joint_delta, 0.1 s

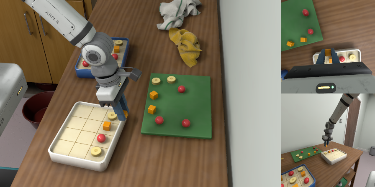R joints 6 23 113 -2 29 6, 586 -58 107, 24 -4 -97, -17 -98 0, 20. Torso joints 494. Base. Camera 756 -776 840, -12 74 -67, 99 13 -3

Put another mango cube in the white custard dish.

R550462563531476414499 B500500500
